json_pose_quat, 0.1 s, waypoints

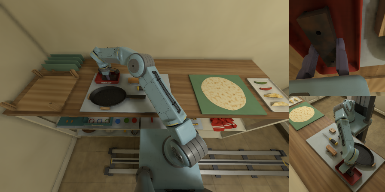R 541 468 44, 0 0 -100, -100 0 0, 33. Camera 11 185 590, 55 0 -83, 1 -100 0
{"arm": {"position": [0.541, 0.468, 0.044], "rotation": [0.001, 0.706, -0.709, -0.002], "gripper": 0.033}}

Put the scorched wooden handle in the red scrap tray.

{"arm": {"position": [0.541, 0.468, 0.040], "rotation": [-0.003, 0.701, -0.713, -0.001], "gripper": 0.000}}
